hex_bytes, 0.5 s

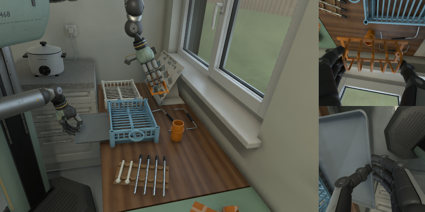R -378 661 872, 29 95 9, -92 30 -24, 0, tips 0 -8 144, 23 6 145, 0 6 146, -23 6 146. L 3 363 913, 43 90 -5, -15 13 98, 111, tips 0 67 146, 23 -63 147, 0 -62 147, -23 -63 147. Base. Camera 689, 4 49 87, 100 -8 0

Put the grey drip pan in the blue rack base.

8084D391180E8067FDFF38008008008008008008008008008008008007FD8008048008008003C68008008008007EC80180080E8098007F4802800800800
